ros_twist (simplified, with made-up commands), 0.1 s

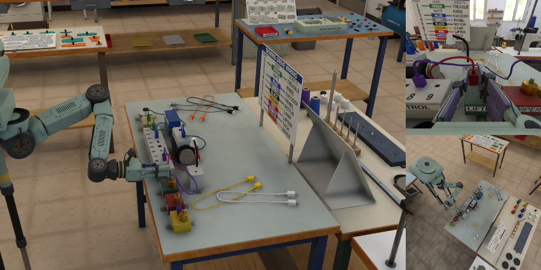R 771 -137 97, 99 10 -12, 10 -100 2, 18. Base. Camera 683 -1609 1060, 14 86 -49, 99 -15 1

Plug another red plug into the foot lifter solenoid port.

twist: {linear: {x: 0.000, y: 0.000, z: 0.000}, angular: {x: 0.00, y: 0.00, z: 0.00}}
gripper: {position: 0.008}
cmd_vel: {linear: {x: 0.000, y: 0.000}, angular: {z: 0.00}}
